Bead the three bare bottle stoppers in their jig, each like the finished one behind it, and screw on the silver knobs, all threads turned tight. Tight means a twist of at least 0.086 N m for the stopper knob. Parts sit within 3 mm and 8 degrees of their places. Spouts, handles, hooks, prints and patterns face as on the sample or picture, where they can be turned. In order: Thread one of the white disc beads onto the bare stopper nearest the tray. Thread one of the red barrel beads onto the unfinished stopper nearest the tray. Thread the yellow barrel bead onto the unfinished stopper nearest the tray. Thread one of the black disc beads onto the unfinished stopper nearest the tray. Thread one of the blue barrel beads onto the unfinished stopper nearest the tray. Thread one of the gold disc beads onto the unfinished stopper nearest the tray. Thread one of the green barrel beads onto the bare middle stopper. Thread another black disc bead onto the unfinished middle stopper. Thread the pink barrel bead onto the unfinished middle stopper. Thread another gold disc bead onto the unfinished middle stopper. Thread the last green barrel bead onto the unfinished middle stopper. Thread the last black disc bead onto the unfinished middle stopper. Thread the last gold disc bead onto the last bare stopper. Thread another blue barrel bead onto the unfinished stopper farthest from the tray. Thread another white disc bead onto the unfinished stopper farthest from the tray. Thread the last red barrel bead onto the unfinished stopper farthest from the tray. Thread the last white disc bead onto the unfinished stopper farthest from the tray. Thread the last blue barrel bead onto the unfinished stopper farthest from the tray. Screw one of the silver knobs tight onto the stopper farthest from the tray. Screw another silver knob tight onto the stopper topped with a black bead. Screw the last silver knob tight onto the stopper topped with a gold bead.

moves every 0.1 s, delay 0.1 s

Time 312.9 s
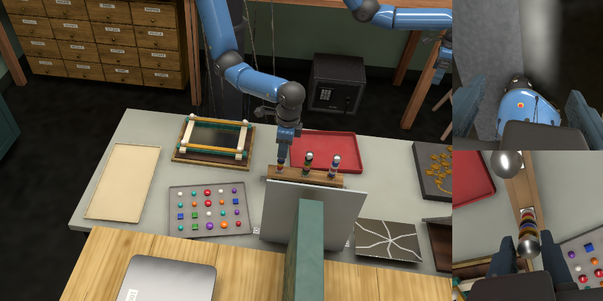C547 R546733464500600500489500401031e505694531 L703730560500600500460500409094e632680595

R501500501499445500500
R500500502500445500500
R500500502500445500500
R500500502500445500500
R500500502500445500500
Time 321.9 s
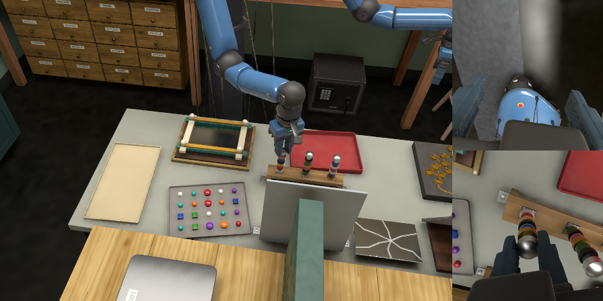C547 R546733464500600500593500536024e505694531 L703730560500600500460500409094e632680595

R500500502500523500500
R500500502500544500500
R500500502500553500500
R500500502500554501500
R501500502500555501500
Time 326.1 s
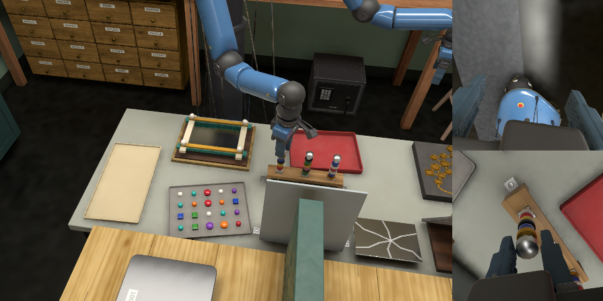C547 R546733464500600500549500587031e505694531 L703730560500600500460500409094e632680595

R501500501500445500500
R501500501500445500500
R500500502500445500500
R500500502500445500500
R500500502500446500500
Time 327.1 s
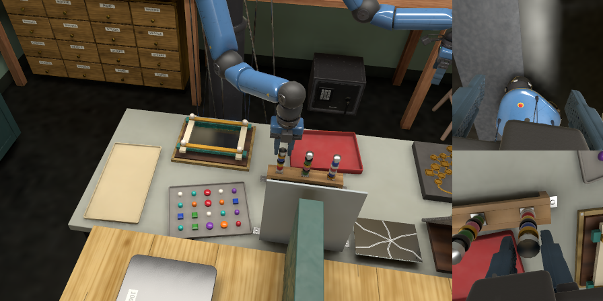C547 R546733464500600500400500500031e505694531 L703730560500600500460500409094e632680595

R500500502500445500500
R500500502500446500500
R501500502500445500500
R501500502500445500500
R500500501499445500500
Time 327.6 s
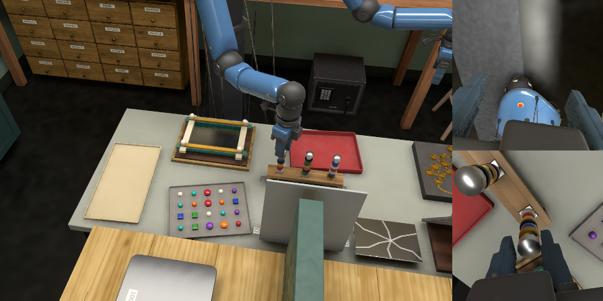C547 R546733464500600500450500414031e505694531 L703730560500600500460500409094e632680595

R500500501499445500500
R500500502500445500500
R501500502500445500500
R501500502500445500500
R501500502499445500500
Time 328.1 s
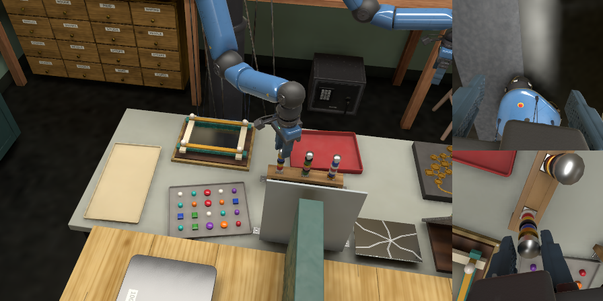C547 R546733464500600500549500413031e505694531 L703730560500600500460500409094e632680595

R500500502499445500500
R500501502500446501500
R500500501500445501500
R501500501500445500500
R501500502500449500500
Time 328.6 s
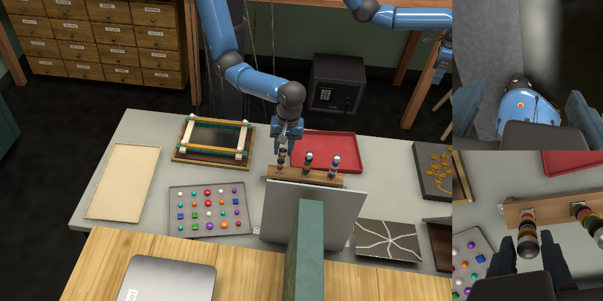C547 R546733464500600500600500498031e505694531 L703730560500600500460500409094e632680595

R500500502500468500500
hold
hold
R501501502500500500483
hold
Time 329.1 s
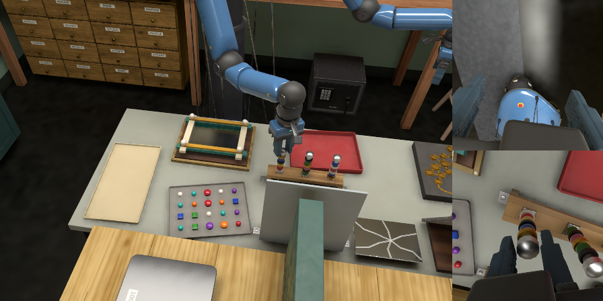C547 R546733464500600500593500536031e505694531 L703730560500600500460500409094e632680595

hold
hold
hold
hold
R500500501499504500500
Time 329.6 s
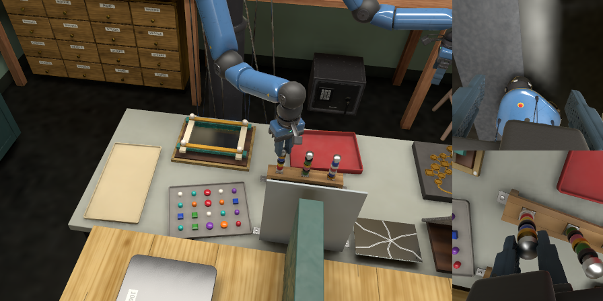C547 R546733464500600500593500536024e505694531 L703730560500600500460500409094e632680595

R500500501499523500500
R500500502500544500500
R500500502500553500500
R500500502500554500500
R500499502500555501500
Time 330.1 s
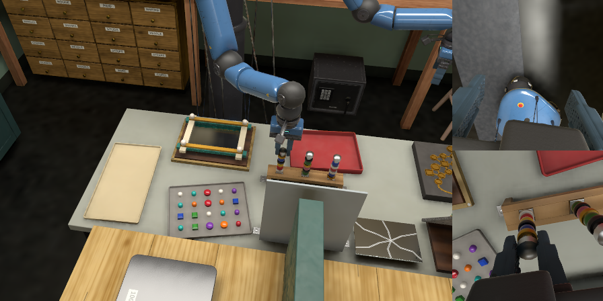C547 R546733464501600500596499472024e505694531 L703730560500600500460500409094e632680595

R500499502500555501500
R500499502500555501500
R500500502500555500500
R500500502500555500500
R500499502501555500500
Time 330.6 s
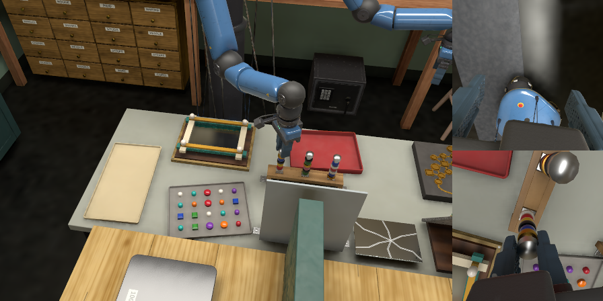C547 R546733463500600499525499403024e505694531 L703730560500600500460500409094e632680595

R500499502501555500500
R500499503501555500500
R500500503500555500500
R501500503501555500500
R501499503501555500500
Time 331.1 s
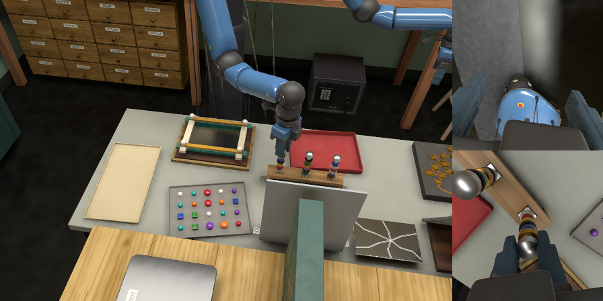C547 R546733463500600499429500430024e505694532 L703730560500600500460500409094e632680595

R501499502501555500500
R501500502500555500500
R501500502500555500500
R500499502500555500500
R500499502500555499500
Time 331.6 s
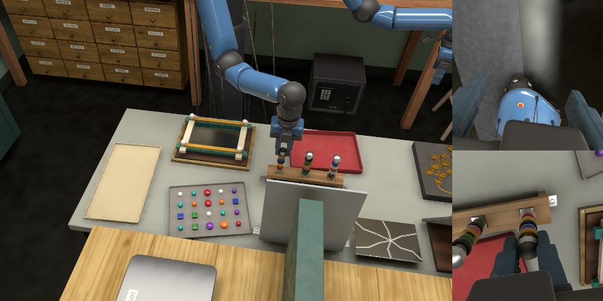C547 R546733463500600500404500526024e505694531 L703730560500600500460500409094e632680595

R500499502500555500500
R500500503500555500500
R500500503500555500500
R501500502500555500500
R501500502501555500500
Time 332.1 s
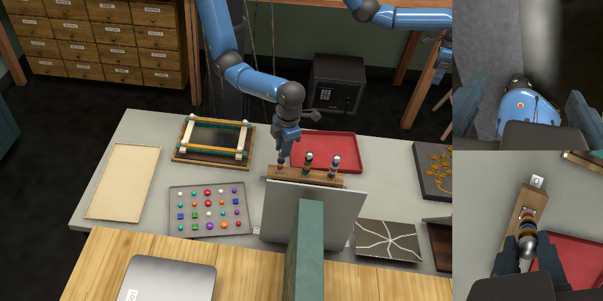C547 R546733464500600499474501597024e505694532 L703730560500600500460500409094e632680595

R500499502500555500500
R500499502500555500500
R500499503500551500500
R500499503500532500500
hold
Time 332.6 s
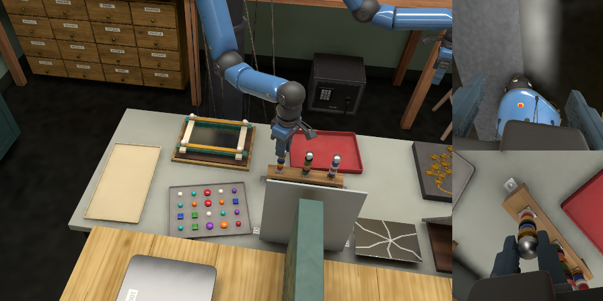C547 R546733464500600499565500576024e505694531 L703730560500600500460500409094e632680595

R501500502
hold
R501500502501500500510
R500499502500500500507
R500499502500500500500
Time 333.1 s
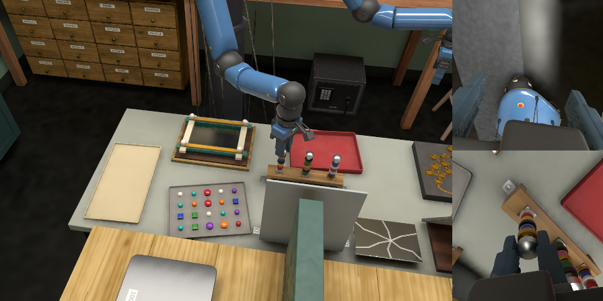C547 R546733463500600500568500573024e505694531 L703730560500600500460500409094e632680595

hold
hold
hold
R501501502500496500500
R501501502500477500500
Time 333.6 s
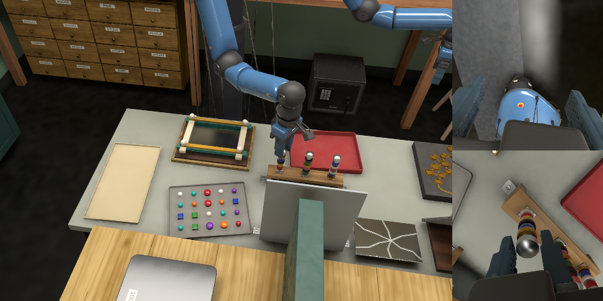C547 R546733464500600500568500574031e505694531 L703730560500600500460500409094e632680595

R500500502500456500500
R500500502500447500500
R500500502500446500500
R501500501500445500500
R501500501500445500500
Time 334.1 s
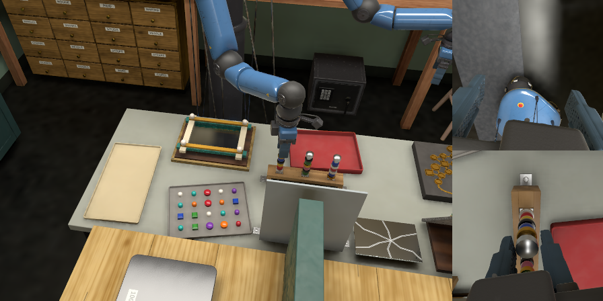C547 R546733464500600500489500599031e505694531 L703730560500600500460500409094e632680595

R500500502500445500500
R500500502500445500500
R500500502499445500500
R501500502499445500500
R501501502500445500500
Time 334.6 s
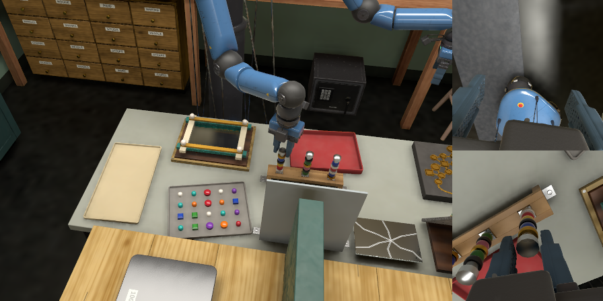C547 R546733464500600500408500540031e505694531 L703730560500600500460500409094e632680595

R500500501500445500500
R500500501500446500500
R501500502500446501500
R501500502500445501500
R500500502500445500500
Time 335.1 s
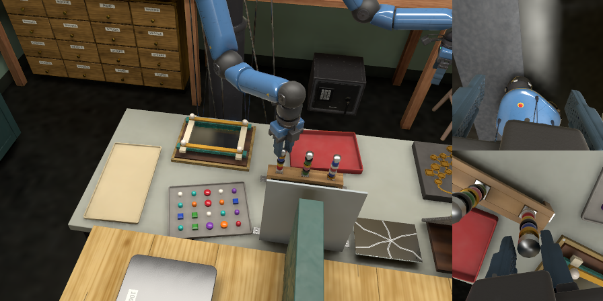C547 R546733464500600500419500442031e505694531 L703730560500600500460500409094e632680595

R500500502500445500500
R500500502500445500500
R501500501500445500500
R501501501500445500500
R500501502500445500500
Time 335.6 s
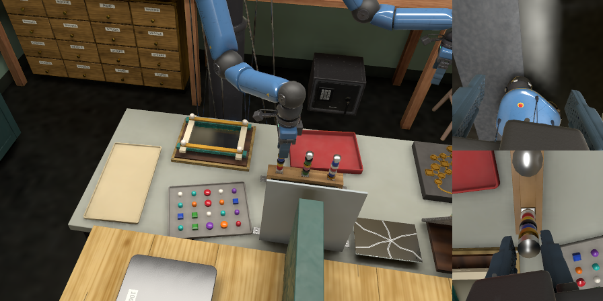C547 R546733464500600500509500400031e505694531 L703730560500600500460500409094e632680595

R500500502499445500500
R500500502499445500500
R501500502500445500500
R501500502500445500500
R500500501500446500500
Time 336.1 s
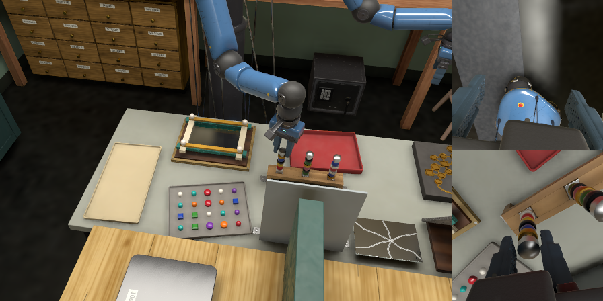C547 R546733464500600500591500458031e505694531 L703730560500600500460500409094e632680595

R500500501500445500500
R501500502500449500500
R501500502500468500500
hold
hold
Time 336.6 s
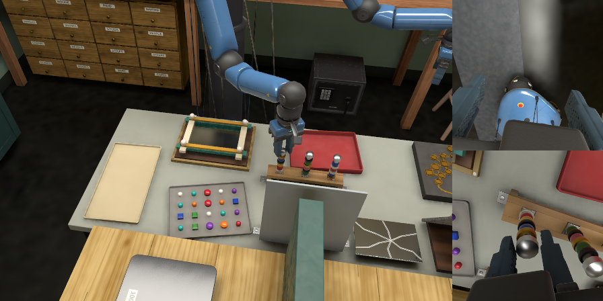C547 R546733464500600500593500536031e505694531 L703730560500600500460500409094e632680595

R500500502499500500483
hold
hold
hold
hold
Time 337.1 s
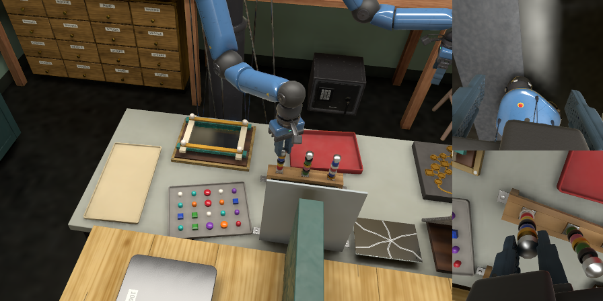C547 R546733464500600500593500536024e505694531 L703730560500600500460500409094e632680595

hold
R500500501500504500500
R500500501500522500500
R501500502500540500500
R500500502500549500500
R500500502500551500500
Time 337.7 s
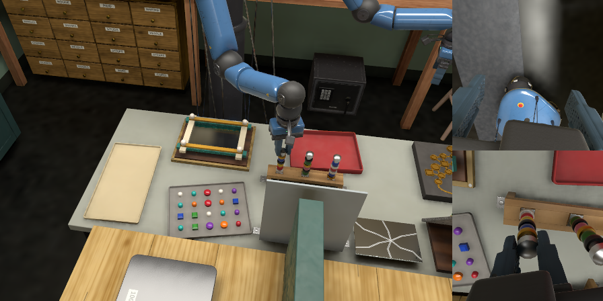C547 R546733464500600500600500505024e505694531 L703730560500600500460500409094e632680595

R500500502500551500500
R500500502501550501500
R500500502501550501500
R500500502500551500500
R500500503500551500500
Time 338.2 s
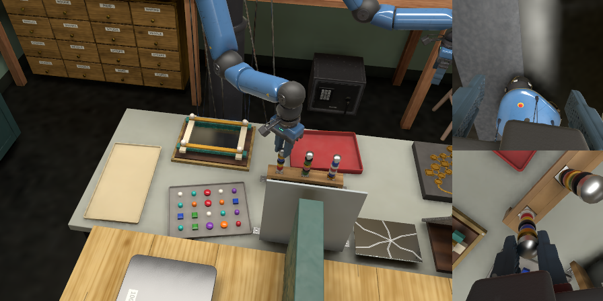C547 R546733463500600500562500421024e505694531 L703730560500600500460500409094e632680595

R500500503501551500500
R500500502501551500500
R500500502501551501500
R501500503501551501500
R501500503500551500500
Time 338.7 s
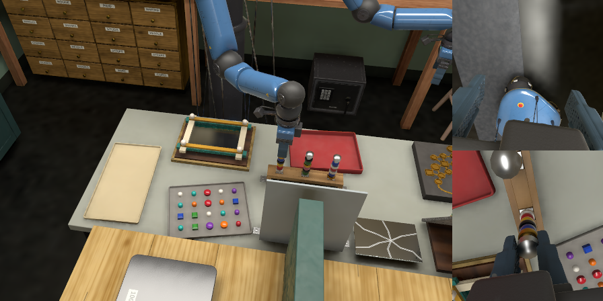C547 R546733463500600500470500405024e505694531 L703730560500600500460500409094e632680595

R500500503500550500500
R500500502501551499500
R500500502501551499500
R501500502500551500500
R501500502500551500500
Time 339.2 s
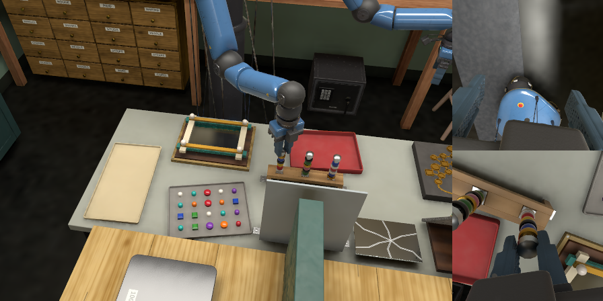C547 R546733463500600500405500469024e505694531 L703730560500600500460500409094e632680595

R501500502500548500500
R501500502500530500500
R500500502500511500500
hold
hold
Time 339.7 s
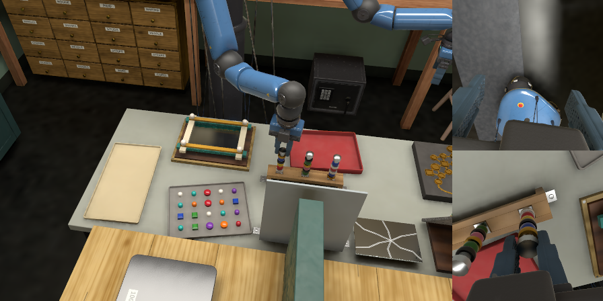C547 R546733464500600500405500532024e505694531 L703730560500600500460500409094e632680595

R500500501500501500512
hold
hold
hold
R501500502
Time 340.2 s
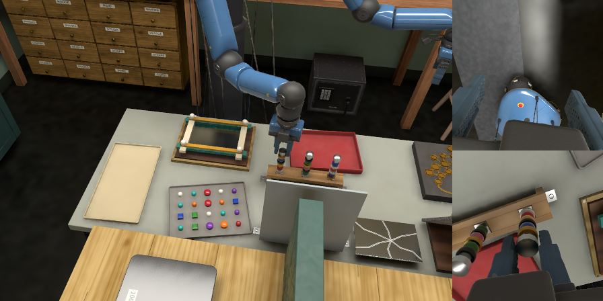C547 R546733464500600500406500533034e505694531 L703730560500600500460500409094e632680595

hold
R502500505
R503498511
R506495522498499499500
R509492534496496498500
